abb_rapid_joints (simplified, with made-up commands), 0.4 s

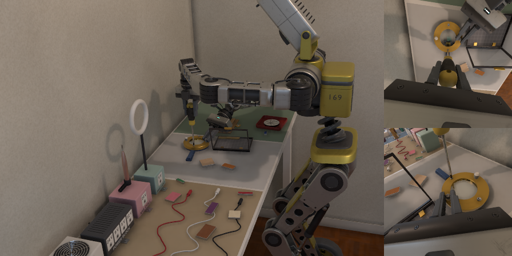R joints 28 37 -50 97 -104 35 -39, 478 -39 39, 39 78 -49, 90 -44 1, 13. L joints 92 8 -88 65 -89 92 -41, 522 16 186, 0 0 -100, -99 12 0, 32. Torso joints 367. Base. Camera -142 1696 949, 33 -84 -42, -94 -33 -8
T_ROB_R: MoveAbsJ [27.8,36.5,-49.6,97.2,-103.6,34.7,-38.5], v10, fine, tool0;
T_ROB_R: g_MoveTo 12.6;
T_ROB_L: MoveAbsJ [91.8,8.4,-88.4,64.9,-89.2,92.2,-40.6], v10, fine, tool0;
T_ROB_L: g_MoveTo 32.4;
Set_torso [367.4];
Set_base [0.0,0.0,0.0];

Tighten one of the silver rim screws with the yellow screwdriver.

T_ROB_R: MoveAbsJ [27.9,36.2,-50.1,96.2,-104.3,35.2,-38.2], v20, fine, tool0;
T_ROB_R: g_MoveTo 0.0;
T_ROB_L: MoveAbsJ [91.5,8.1,-88.5,64.3,-89.6,92.3,-90.1], v10, fine, tool0;
T_ROB_L: g_MoveTo 0.0;
Set_base [-0.3,0.0,0.0];
